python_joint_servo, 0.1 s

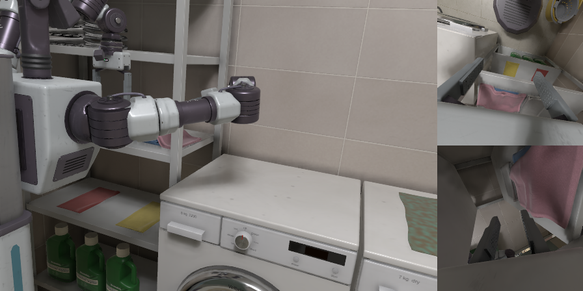R joints 99 42 -91 70 -39 59 -27, 624 -114 224, 1 94 -34, 0 -34 -94, 42. L joints 155 10 -100 114 -57 58 -153, 309 -11 289, 0 0 -100, 0 100 0, 104. Torso joints 624. Camera -540 -722 445, 90 36 -26, 39 -92 8
right.servo_j([1.725, 0.740, -1.593, 1.217, -0.689, 1.031, -0.470])
right.gripper.move(0.042)
left.servo_j([2.710, 0.169, -1.745, 1.982, -0.993, 1.018, -2.677])
left.gripper.move(0.104)
torso.move(0.624)

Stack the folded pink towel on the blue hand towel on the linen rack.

right.servo_j([1.843, 0.783, -1.768, 1.139, -0.752, 1.181, -0.582])
left.servo_j([2.710, 0.169, -1.745, 1.983, -0.993, 1.018, -2.679])
